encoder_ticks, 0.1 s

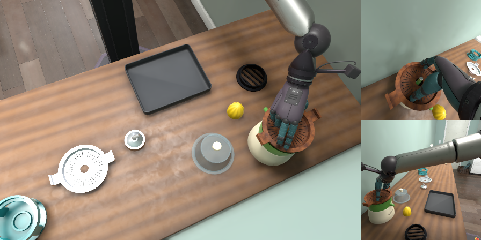R joints -46 79 -54 44 16 48 91, 765 261 157, 27 16 -95, 58 -82 3, 96, tips 14 -8 124, 24 106 124, 6 98 127, -10 40 66, -21 39 60. Torso joints 817. Camera 864 -156 847, -32 20 -92, 42 91 5
1522,2945,1438,2549,2234,2597,3085,96,14,-8,124,24,106,124,6,98,127,-10,40,66,-21,39,60,817

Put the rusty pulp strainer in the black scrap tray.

1522,2945,1438,2549,2234,2597,3085,95,18,-34,112,24,106,124,6,128,118,-10,40,66,-21,39,60,817
